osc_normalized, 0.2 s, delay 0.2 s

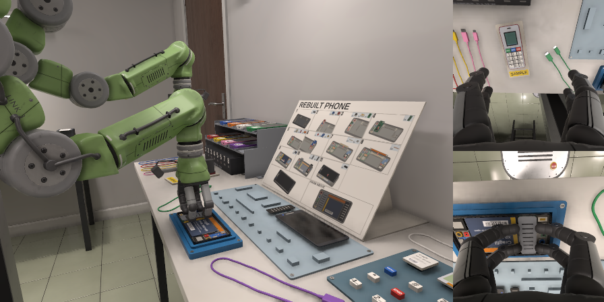R 362 -48 17, 0 -1 -100, 0 100 -1, 21, tips 18 -20 130, 18 18 131, -18 18 131, -18 -19 131. L 432 289 173, 0 0 -100, 0 -100 0, 126, tips 18 74 147, 18 -74 147, -18 -74 147, -18 74 147. Base. Camera 207 -693 303, 34 92 -19, 93 -36 -5

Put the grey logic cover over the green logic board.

[0.001, 0.001, -0.002, 0.000, 0.000, 0.000, 0.57, 0.000, -0.006, 0.000, 0.000, 0.007, 0.000, 0.000, 0.006, 0.000, 0.000, -0.014, 0.001, 0.000, 0.000, 0.000, 0.000, 0.000, 0.000, -1.00, 0.000, 0.000, 0.000, 0.000, 0.000, 0.000, 0.000, 0.000, 0.000, 0.000, 0.000, 0.000, 0.000, 0.000, 0.000]
